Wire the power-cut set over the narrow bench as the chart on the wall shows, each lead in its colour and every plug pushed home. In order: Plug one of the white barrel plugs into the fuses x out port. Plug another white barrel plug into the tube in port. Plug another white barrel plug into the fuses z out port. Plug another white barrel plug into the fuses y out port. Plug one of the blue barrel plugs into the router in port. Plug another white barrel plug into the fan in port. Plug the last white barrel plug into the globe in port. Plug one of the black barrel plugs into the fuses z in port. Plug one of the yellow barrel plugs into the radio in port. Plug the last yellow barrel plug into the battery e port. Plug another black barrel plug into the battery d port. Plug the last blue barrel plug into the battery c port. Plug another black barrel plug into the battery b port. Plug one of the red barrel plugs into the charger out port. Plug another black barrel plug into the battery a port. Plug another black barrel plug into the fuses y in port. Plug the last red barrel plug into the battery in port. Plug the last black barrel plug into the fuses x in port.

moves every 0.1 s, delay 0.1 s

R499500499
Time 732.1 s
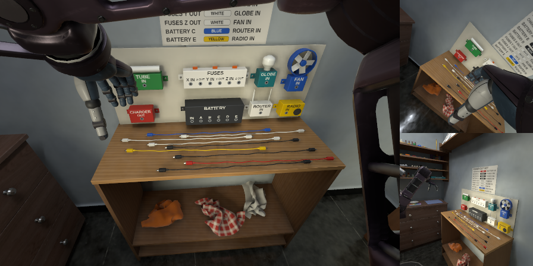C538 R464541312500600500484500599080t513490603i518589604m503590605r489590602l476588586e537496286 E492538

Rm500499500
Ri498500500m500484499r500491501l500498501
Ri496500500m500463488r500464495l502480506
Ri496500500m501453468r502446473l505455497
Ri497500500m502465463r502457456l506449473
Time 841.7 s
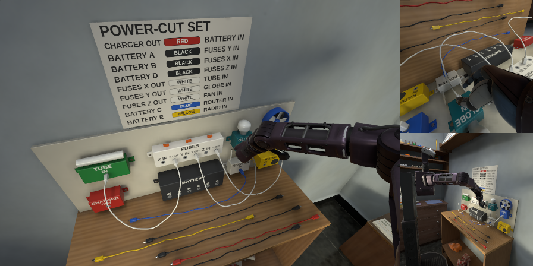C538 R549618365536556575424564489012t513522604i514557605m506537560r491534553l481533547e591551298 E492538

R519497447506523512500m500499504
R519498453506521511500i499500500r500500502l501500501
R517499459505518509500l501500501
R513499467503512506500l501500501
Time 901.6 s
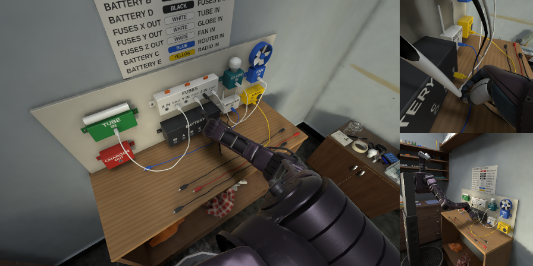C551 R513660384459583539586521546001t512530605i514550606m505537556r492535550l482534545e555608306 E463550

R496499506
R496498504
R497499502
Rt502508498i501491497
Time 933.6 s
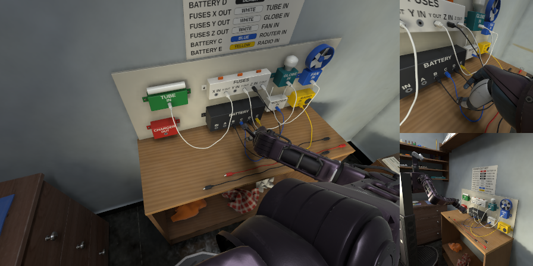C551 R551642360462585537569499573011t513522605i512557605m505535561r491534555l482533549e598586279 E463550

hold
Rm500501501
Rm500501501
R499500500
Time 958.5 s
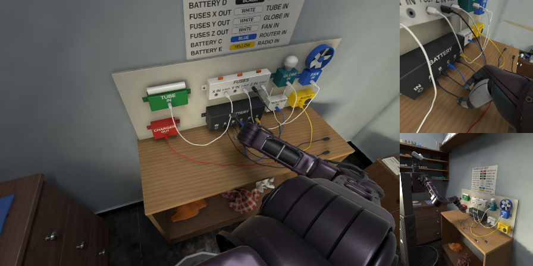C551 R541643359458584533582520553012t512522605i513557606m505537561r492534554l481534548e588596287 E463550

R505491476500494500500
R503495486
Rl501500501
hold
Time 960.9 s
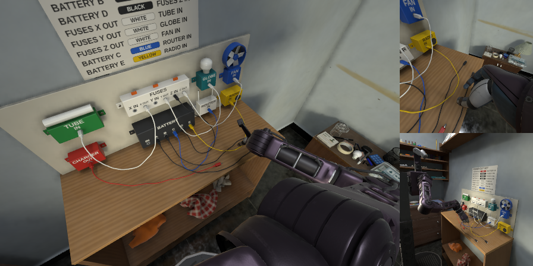C551 R541641353456584532580521556012t512522605i513557606m505537563r492534555l482533550e590593281 E463550

hold
hold
hold
hold
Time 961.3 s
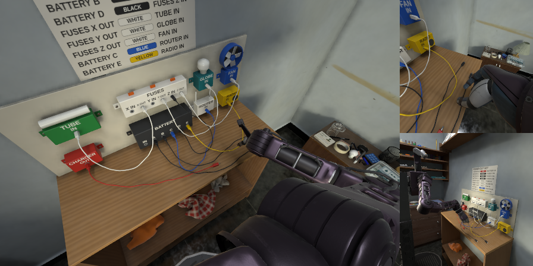C551 R542641354456584532580520556012t512522605i513557606m505537563r492534555l482533550e593593282 E463550

hold
hold
hold
hold
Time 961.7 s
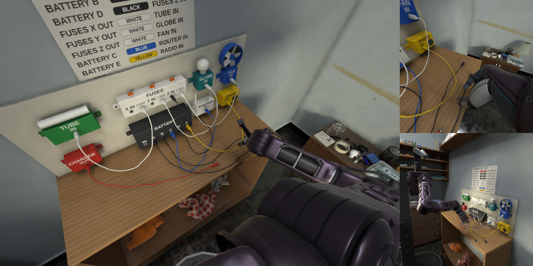C551 R542641354456584532580520556012t512522605i513557606m505537563r492534555l482533550e593593282 E463550

R500500501500499499500
R500501502500496497500e500501499
R500501504500492495500e498504498
R501502505500488492500e497506497
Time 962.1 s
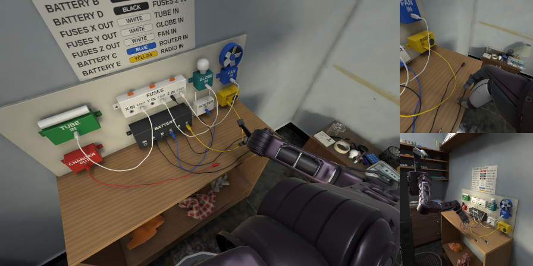C551 R542641355458586530578518560012t512522605i513557606m505537563r492534555l482533550e592594281 E463550

R502503507500485490500e497506497
R503504508501482487500e496507497
R504504510501479485500e495508497
R507505510501477482500e494510496
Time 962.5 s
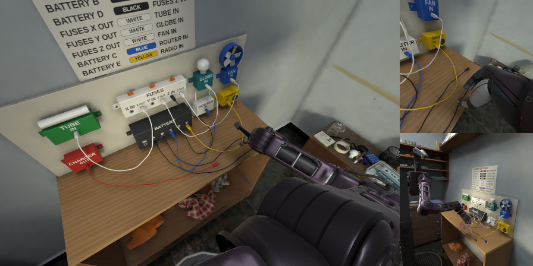C551 R545644358469593520559503580012t512522605i513557606m505537563r492534555l482533550e591596280 E463550

R508506511501475480500e493511496
R510507511501474477500e492512496
R512507512501473476500e491512497
R513507512501472474500e490512496
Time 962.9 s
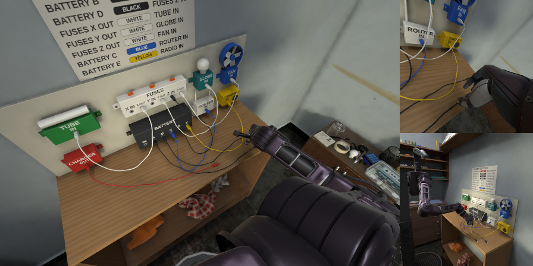C551 R550646363493599515525488596012t512522605i513557606m505537563r492534555l482533550e588601279 E463550

R514508511501472473500e490512497
R514508510501474473500e490512497
R515508510501475473500e490511497
R514507509501476474500e489511497
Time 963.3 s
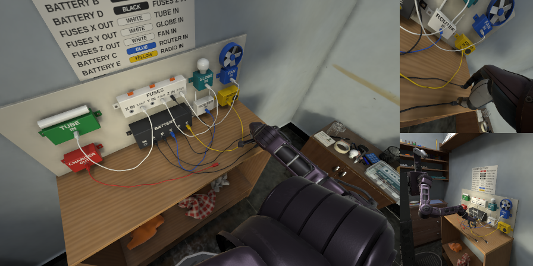C551 R557650368523595520483484597012t512522605i513557606m505537563r492534555l482533550e584605277 E463550

R514507508500478475500e490510498
R513505508500480476500e491509499
R511505507500483478500e492508499
R508504506501485481500e492506499
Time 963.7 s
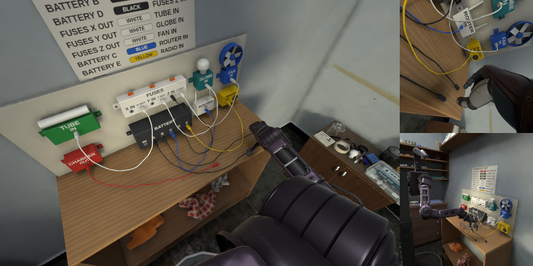C551 R563652371545584530455493589012t512522605i513557606m505537563r492534555l482533550e580609277 E463550

R507504504500488485500e494505498
R505502502500491489500e495504499
R503501502500494493500e497503500
R501500501500497496500
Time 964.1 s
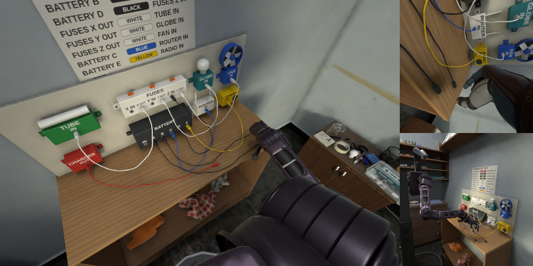C551 R565652373552577536445499583012t512522605i513557606m505537563r492534555l482533550e578611276 E463550

hold
hold
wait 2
R498499499
hold
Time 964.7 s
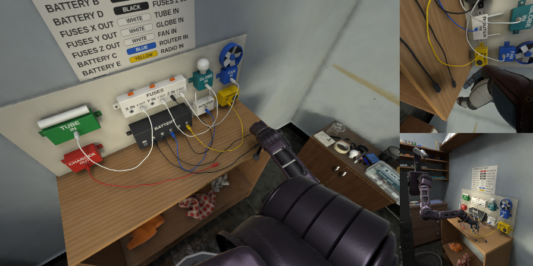C551 R565652373553577536444500583012t512522605i513557606m505537563r492534555l482533550e578611276 E463550

hold
hold
R498512500
R498523500
R498528500
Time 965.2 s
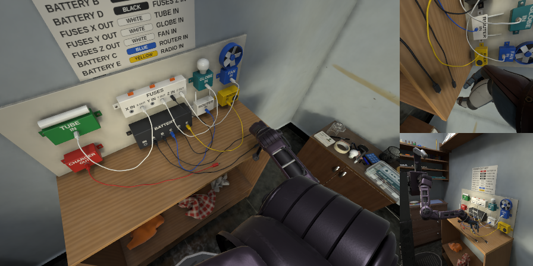C551 R565655373553577536444500583012t512522605i513557606m505537563r492534555l482533550e576612276 E463550

R499524500
R499515500
R499505500
hold
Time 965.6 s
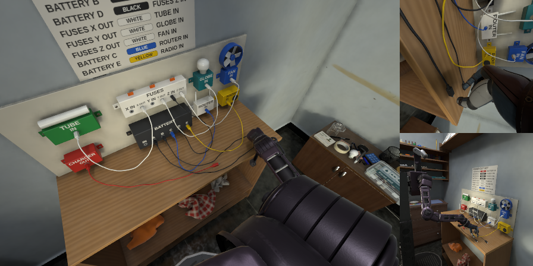C551 R565664373553577536444500583012t512522605i513557606m505537563r492534555l482533550e573614276 E463550

hold
hold
R499509499501500500500
R500518498
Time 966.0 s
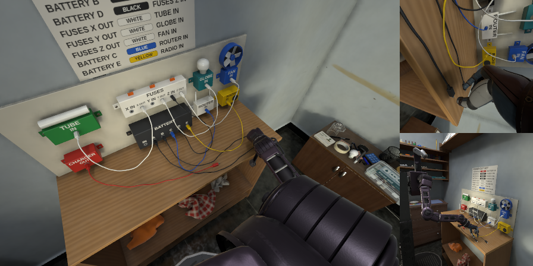C551 R565666373553577536444500583012t512522605i513557606m505537563r492534555l482533550e572615276 E463550

R500519498
R499513499t500506500i500493500
R499508499
R499505499t500506500i500492500
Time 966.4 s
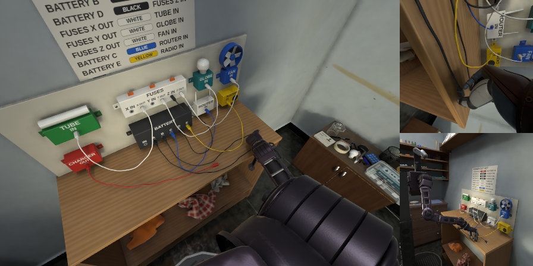C551 R565671373553577536444499583006t512526605i513553606m505537563r492534555l482533550e570617276 E463550

Rt500506500i501492500
Rt500505500
Rt501505498i501494497m500500499
Rt502509496i502490495m500500497r500500498l501501498
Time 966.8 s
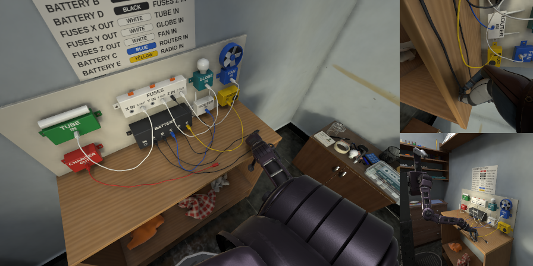C551 R565671373553576537444499583002t512528605i513549606m505537562r492534555l482533550e570617276 E463550

Rt501506498i501493497
R499493500500499499500t501506498m500500497r500500498
R499480500500498499500m500500497r500500498l500500498
R499465500500495499500r500500498
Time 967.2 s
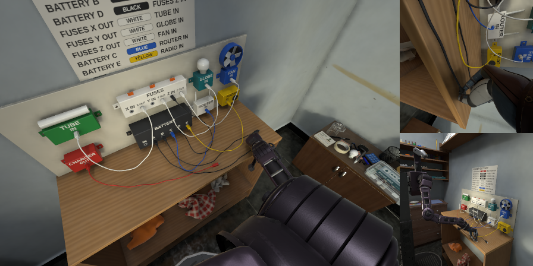C551 R565668372553576537443500582002t513528605i513549606m505537559r492534553l482533547e571616276 E463550

R498452499499492499500
R492445496499488499500m500500498r500501498l500501499
R482443493499484498500t500508497i501492497l500501499
R470447489499481497500t501509497i502491497m500500498r500501498l500501498
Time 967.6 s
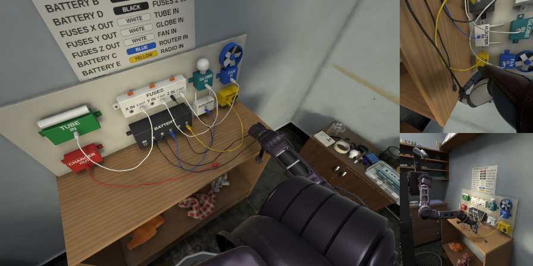C551 R562648371548575544431502572002t513528604i513549606m506537556r492535550l482534546e585604276 E463550

R459455485499480497500t501510497i502490496m500500498r500500498
R451466482499479497500t501512497i502489496m500500498r500501498l500501498
R446475480498477497500t502513496i502488495m500500498r500501498
R443480480498475497500m500501498
